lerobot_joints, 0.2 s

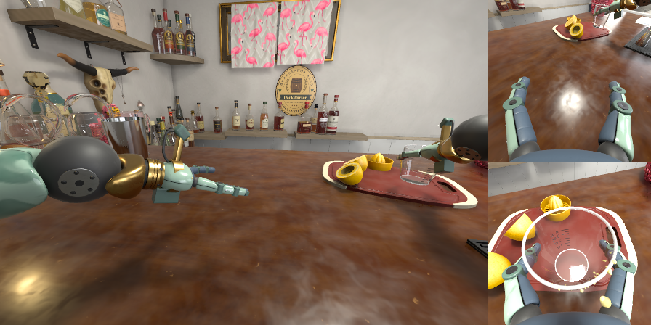R joints 51 44 -54 68 16 -36 145, 588 -331 91, 85 -20 -48, -23 -97 0, 63, tips 0 -37 97, 0 37 97. L joints 18 53 -42 120 45 -21 96, 391 80 107, 65 -69 -33, -73 -68 0, 83, tips 0 50 96, 0 -49 97. Torso joints 617. Camera 122 12 237, 93 12 -35, 13 -99 0
{"right_j1.pos": 50.7, "right_j2.pos": 44.4, "right_j3.pos": -54.3, "right_j4.pos": 67.7, "right_j5.pos": 16.4, "right_j6.pos": -35.8, "right_j7.pos": 145.3, "right_grip.pos": 75, "right_thumb_x.pos": 0.0, "right_thumb_y.pos": -36.9, "right_thumb_z.pos": 96.7, "right_index_x.pos": 0.0, "right_index_y.pos": 36.6, "right_index_z.pos": 97.1, "left_j1.pos": 18.4, "left_j2.pos": 53.2, "left_j3.pos": -42.3, "left_j4.pos": 120.4, "left_j5.pos": 44.9, "left_j6.pos": -21.5, "left_j7.pos": 95.7, "left_grip.pos": 100, "left_thumb_x.pos": 0.0, "left_thumb_y.pos": 49.7, "left_thumb_z.pos": 96.4, "left_index_x.pos": 0.0, "left_index_y.pos": -48.8, "left_index_z.pos": 96.5, "t1.pos": 617.0}

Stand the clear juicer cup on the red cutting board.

{"right_j1.pos": 55.0, "right_j2.pos": 38.7, "right_j3.pos": -55.8, "right_j4.pos": 52.3, "right_j5.pos": 19.4, "right_j6.pos": -28.6, "right_j7.pos": 140.5, "right_grip.pos": 57, "right_thumb_x.pos": 0.0, "right_thumb_y.pos": -16.1, "right_thumb_z.pos": 95.7, "right_index_x.pos": 0.0, "right_index_y.pos": 3.2, "right_index_z.pos": 91.2, "left_j1.pos": 18.3, "left_j2.pos": 53.2, "left_j3.pos": -42.2, "left_j4.pos": 120.5, "left_j5.pos": 44.9, "left_j6.pos": -21.5, "left_j7.pos": 95.8, "left_grip.pos": 100, "left_thumb_x.pos": 0.0, "left_thumb_y.pos": 49.8, "left_thumb_z.pos": 96.4, "left_index_x.pos": 0.0, "left_index_y.pos": -48.9, "left_index_z.pos": 96.4, "t1.pos": 616.4}
